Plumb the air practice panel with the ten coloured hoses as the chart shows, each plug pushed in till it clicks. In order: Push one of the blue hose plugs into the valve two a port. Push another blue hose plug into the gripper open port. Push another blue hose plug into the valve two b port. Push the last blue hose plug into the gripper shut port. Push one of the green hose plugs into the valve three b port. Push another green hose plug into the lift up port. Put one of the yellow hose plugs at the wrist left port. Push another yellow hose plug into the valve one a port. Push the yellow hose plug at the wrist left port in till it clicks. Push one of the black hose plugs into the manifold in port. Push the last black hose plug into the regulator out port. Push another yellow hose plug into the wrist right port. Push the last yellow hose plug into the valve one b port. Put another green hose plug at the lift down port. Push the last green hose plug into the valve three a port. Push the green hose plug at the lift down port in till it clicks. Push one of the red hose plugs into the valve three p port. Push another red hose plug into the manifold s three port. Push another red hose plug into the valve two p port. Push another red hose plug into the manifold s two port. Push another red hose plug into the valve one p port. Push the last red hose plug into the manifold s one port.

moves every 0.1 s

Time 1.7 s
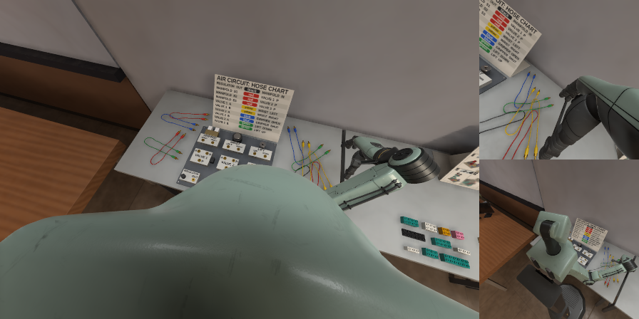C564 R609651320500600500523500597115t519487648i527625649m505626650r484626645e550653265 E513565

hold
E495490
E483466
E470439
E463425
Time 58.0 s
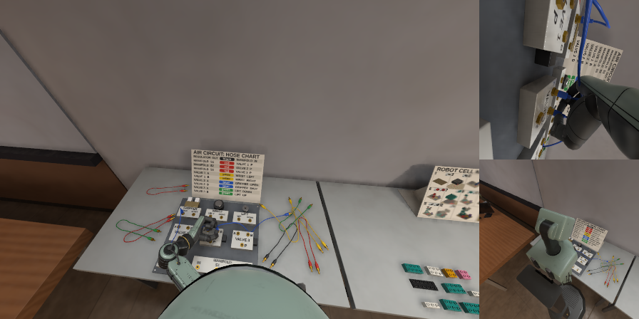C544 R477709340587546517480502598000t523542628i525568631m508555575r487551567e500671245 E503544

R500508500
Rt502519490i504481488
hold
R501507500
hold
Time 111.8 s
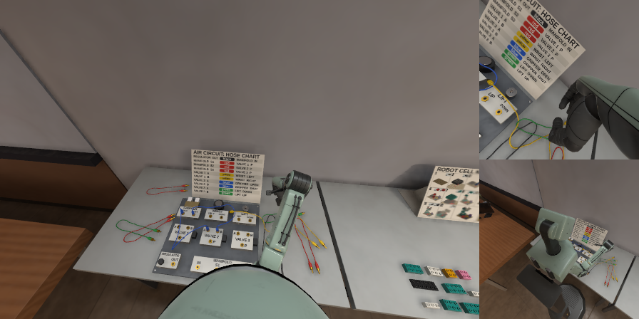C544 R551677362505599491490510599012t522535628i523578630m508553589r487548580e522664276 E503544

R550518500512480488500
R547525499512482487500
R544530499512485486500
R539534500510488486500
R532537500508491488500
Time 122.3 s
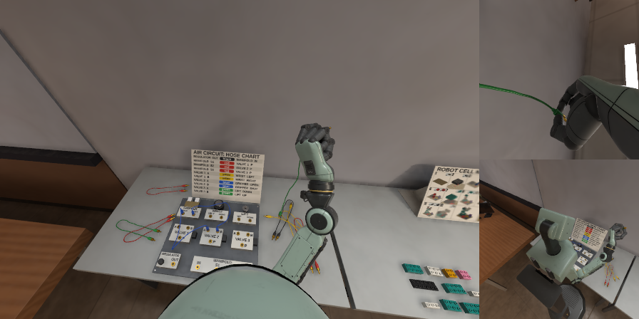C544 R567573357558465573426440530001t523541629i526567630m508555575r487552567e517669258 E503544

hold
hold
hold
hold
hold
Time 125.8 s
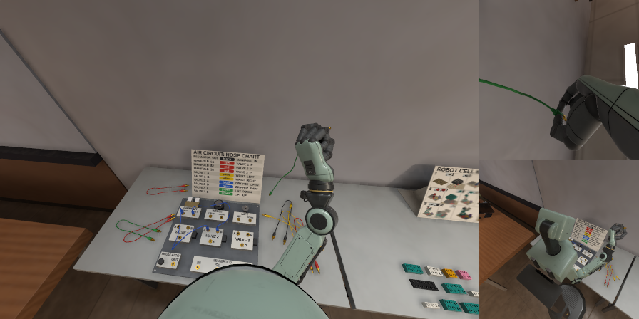C544 R567573357558465573426440530001t523541629i526567631m508555575r487552567e517669258 E503544

hold
hold
hold
hold
hold
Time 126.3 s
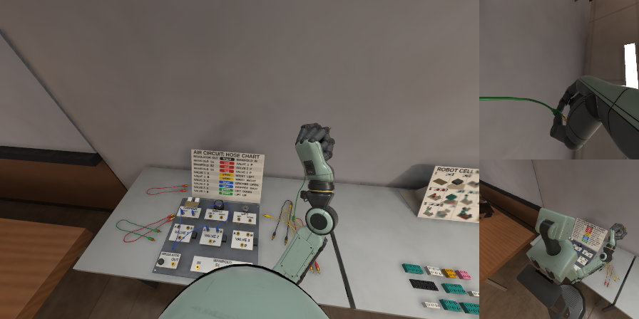C544 R567573357558465573426440530001t523541629i526567631m508555575r487552567e517669258 E503544

hold
hold
hold
hold
hold
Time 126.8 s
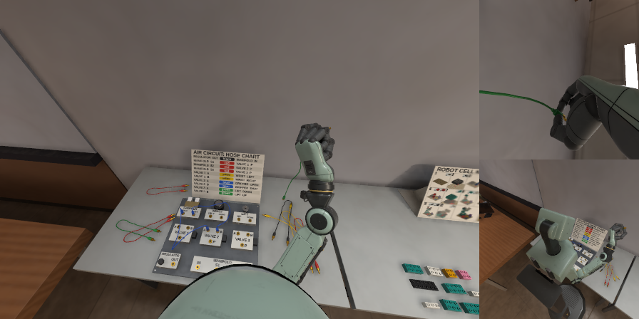C544 R567573357558465573426440530001t523541629i526567631m508555575r487552567e517669258 E503544

hold
hold
hold
hold
hold
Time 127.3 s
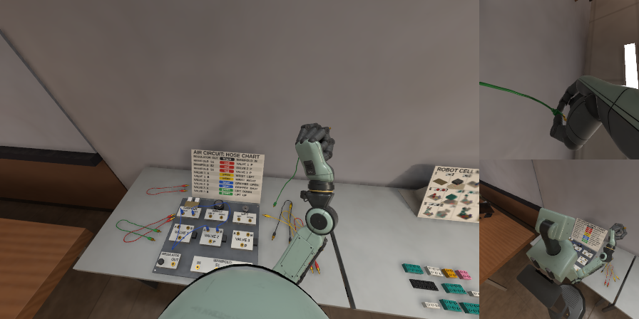C544 R567573357558465573426440530001t523541629i526567631m508555575r487552567e517669258 E503544

hold
hold
hold
hold
hold
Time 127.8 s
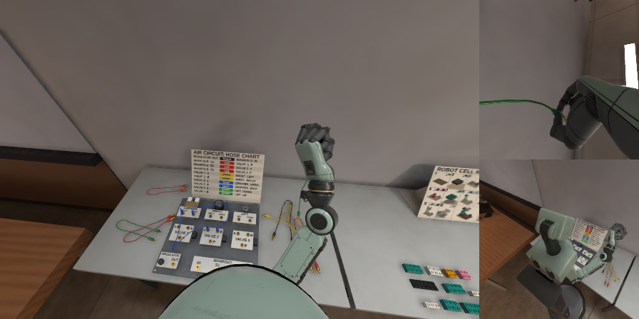C544 R567573357558465573426440530001t523541629i526567631m508555575r487552567e517669258 E503544

hold
hold
hold
hold
hold
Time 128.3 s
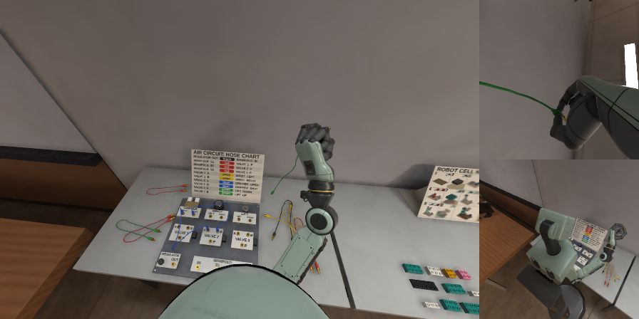C544 R567573357558465573426440530001t523541629i526567631m508555575r487552567e517669258 E503544

hold
R500503490
R501506479
R501509469
R501511462t502511496i501490494m500499500r500500501
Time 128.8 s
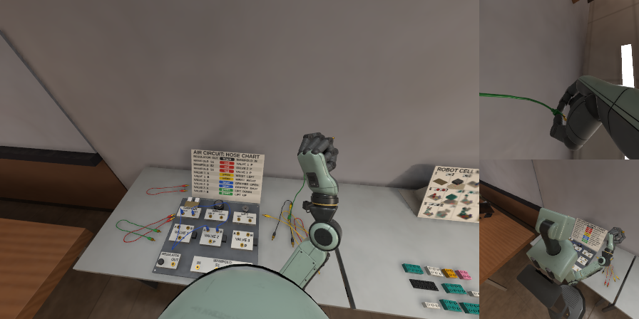C544 R567576346558465573426440530001t523541629i526567631m508555575r487552567e513670252 E503544

R502514454t502513494i501488492
R503516450t502514493i502486491
R502516450500500500500t502516492i503485491
R502516453500499501500t503518490i504483489
R497524461497497503500t502519490i503482488
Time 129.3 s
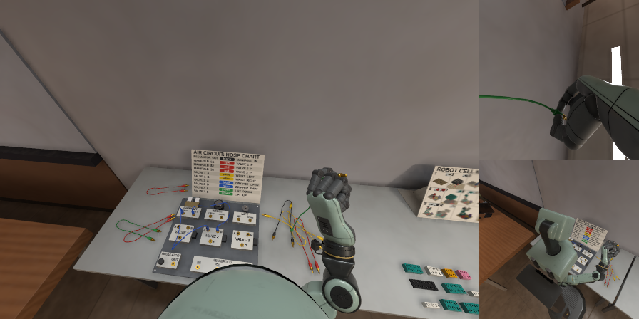C544 R568586320557466575426440530000t523542628i525567630m508554575r487552567e497671240 E503544

R489535471494494506500
R483541484490490510500
R479544499486487514500
R480541507484486516500
R482537509484485517500
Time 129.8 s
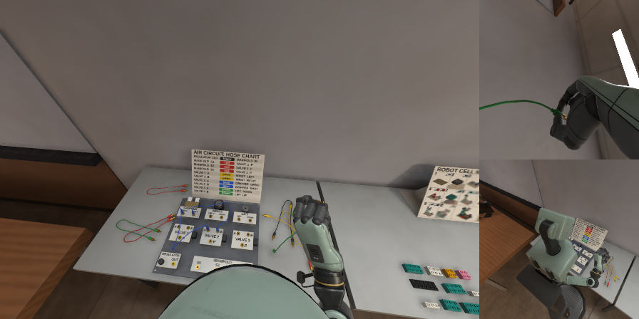C544 R557609316544497590434430529000t523542628i526567631m508554575r487552567e482669237 E503544

R484533508483486518500
R485530507483487519500
R485527507483487519500
R486526507483488519500
R488525507482489519500
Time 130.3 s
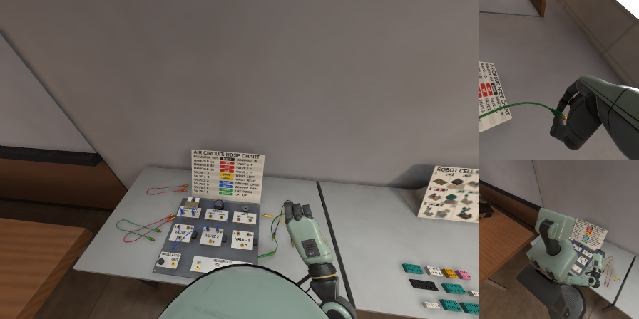C544 R547627320515537592454420539000t523542628i526567631m508554575r487552567e484669237 E503544

R489524506482490519500
R488524506483491519500
R488524507483492519500
R488523507482492519500
R489523507481492519500
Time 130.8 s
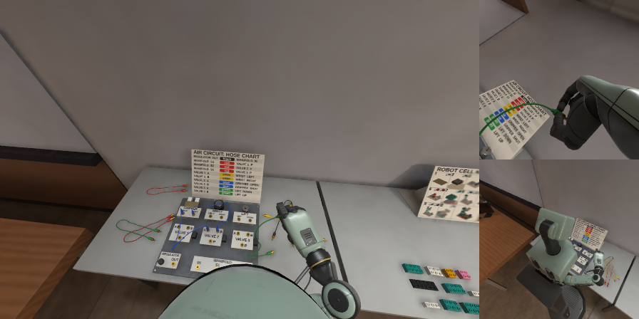C544 R540640323485563576473423558000t523542628i526567631m508554575r487552567e492671238 E503544

R489524507481494519500
R489525507482495519500
R488525507482495519500
R487525507481495519500
R487526507480496519500
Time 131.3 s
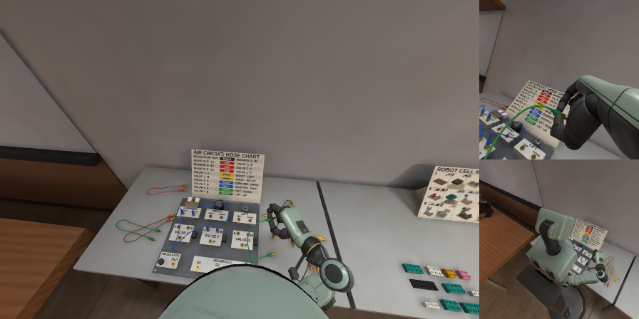C544 R531657326448573544493445583000t523542628i526567631m508554575r487552567e499671240 E503544

R487528508480496518500
R486530509480496517500
R484532509480497517500
R482536509480498517500
R480542510480498516500
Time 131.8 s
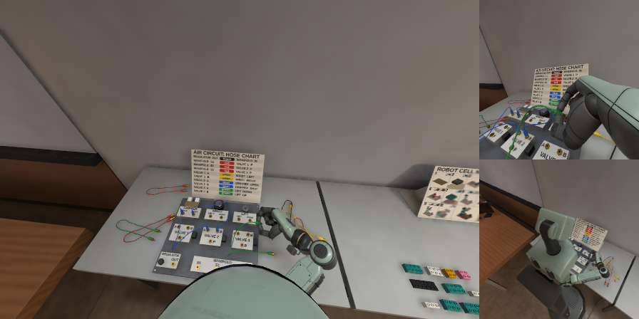C544 R522673330424563516500476597000t523542628i526567631m508554575r487552567e503671242 E503544

R479543511483498513500
R480542510488499509500
R483540508493500505500
R486535506497501501500
R490530504
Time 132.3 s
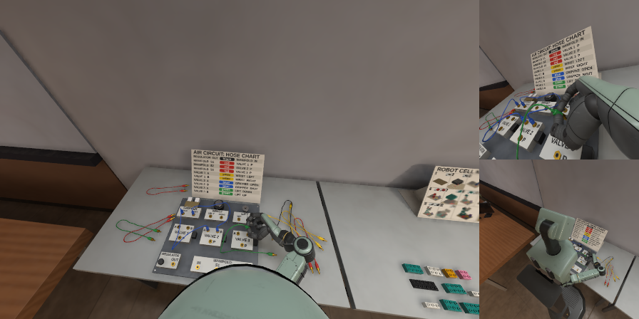C544 R511696334415552501500498600000t523542628i526567631m508554575r487552567e503671242 E503544

R495526502
R498520500
R500515500
R500509500t502516492i502483489
R500503500t502511495i502487492m500501499r500500499
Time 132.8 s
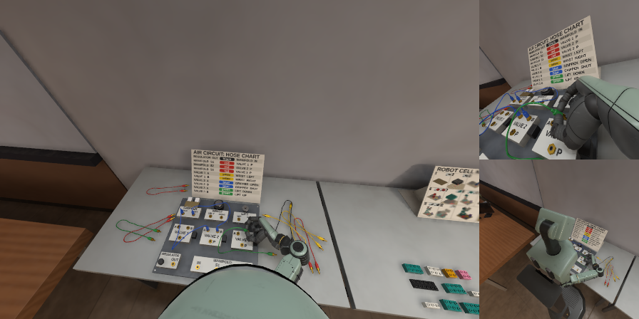C544 R510705335415552502500497600000t523542628i526567631m508554575r487552567e502671241 E503544

R500501500t501507497i501491494
hold
Ri496491494
Ri499491494m500499501
hold
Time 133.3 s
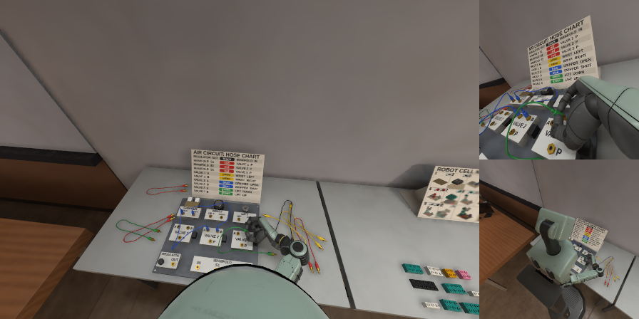C544 R510705335415553502500497600000t523541629i525567630m508554575r487552567e502671241 E503544

hold
hold
R498502500498499498500
R497504500497499495500
R496505500496498494500
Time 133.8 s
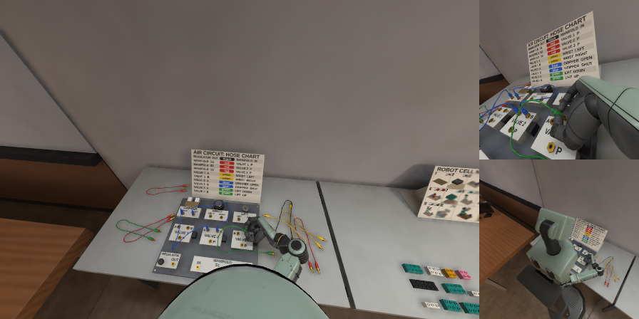C544 R509707334418557499499500600000t523541629i525567630m508554575r487552567e502671241 E503544

R496505499496498494500
R498505500498499496500
R499506500
R500505500
R500504500
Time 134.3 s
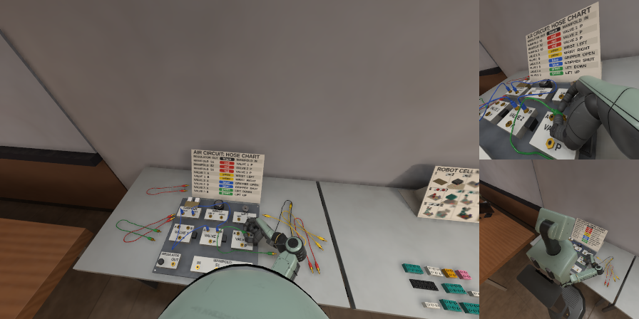C544 R508710334420560496497503600000t523541629i525567630m508554575r487552567e502671241 E503544

R501504500
R501504500
hold
Rt500510496i502490494r500500501
Rt500512495i502488493
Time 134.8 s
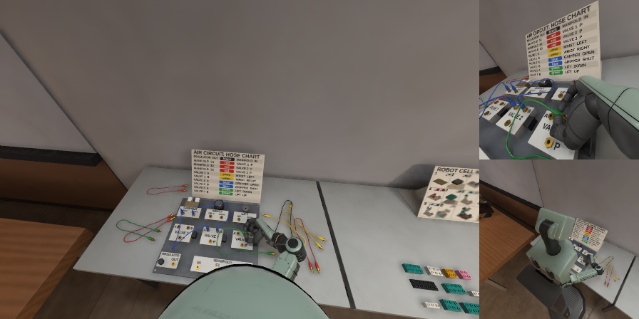C544 R508711334420560496497503600000t524542628i525567630m508554575r487552567e502671241 E503544

Rt501514494i503486492
Rt501516493i504484490
Rt501517491i504483488
R501500500t501518491i504482488
R501497500
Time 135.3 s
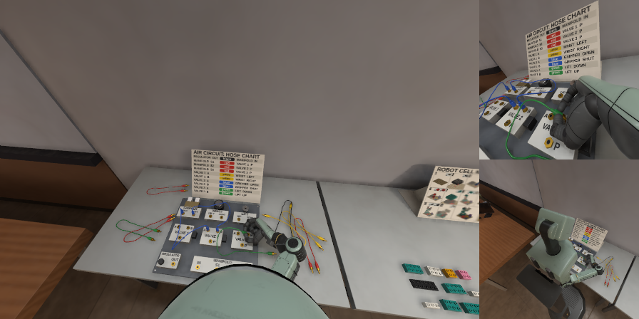C544 R508711334420560496497503600000t524542629i525567630m508554575r487552567e502671241 E503544

R500493500
R500491500t501516492i504483489
R500492500t500512494i503487491m500501499r500500499
R500495500t499507497i502490494
Ri502491494
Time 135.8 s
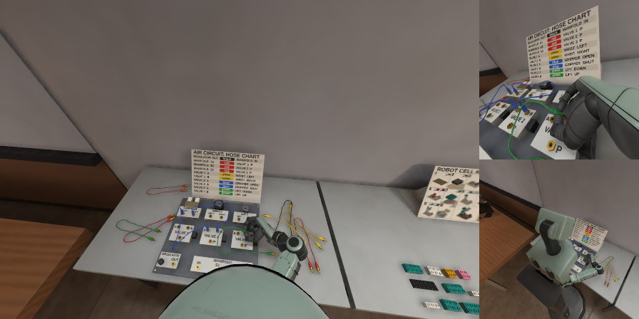C544 R509707334420560496498503600000t523542629i525567631m508555575r487552567e502671241 E503544

hold
Rm500499501
hold
hold
hold
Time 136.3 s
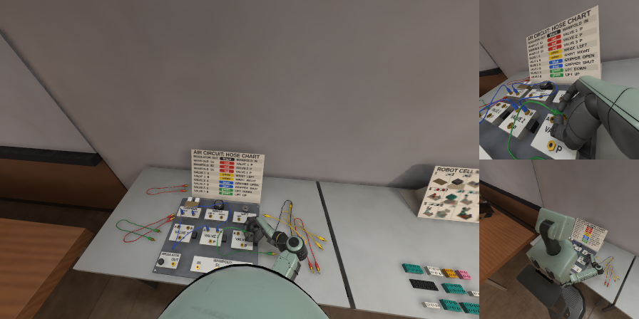C544 R508707334420560496498503600000t523542629i525567631m508554575r487552567e502671241 E503544

R500502500501499505500
R499505499502498508500
R500505500501499506500
R500504500t500509496i502489493r500500501
R500504500
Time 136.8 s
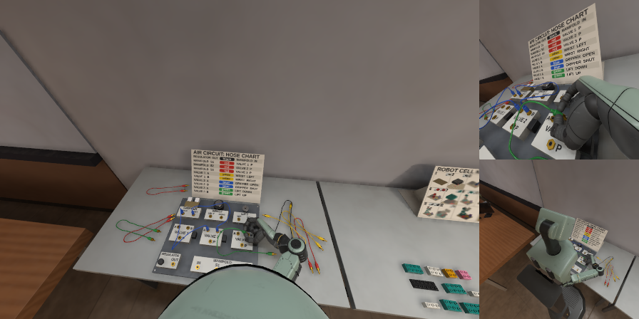C544 R508709334416553496496501600000t523542629i525567631m508554575r487552567e504671243 E503544

R499504499t500507497i501491494
R500503500
R501503500
R501503500
hold
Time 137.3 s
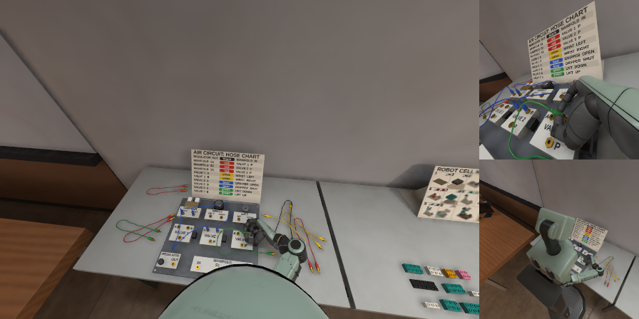C544 R508711334416554496496501600000t523542629i525567631m508554575r487552567e504671243 E503544

Rt500508496i502489493
Rt500507497i502490494
R500500500t500508496
Rt500508497
Rt500506498i502491495
